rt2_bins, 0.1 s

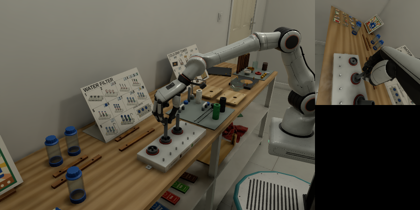R 658 403 932, 4 1 -100, 78 62 4, 7, tips 20 52 177, 33 80 178, 9 82 178, -14 61 80, -31 59 73. Base. Camera 296 1364 1517, 35 -83 -44, -92 -39 0

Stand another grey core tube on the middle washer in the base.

0 128 128 126 128 128 128 255 128 128 128 128 128 128 128 128 128 128 128 128 128 128 128 128 128 128
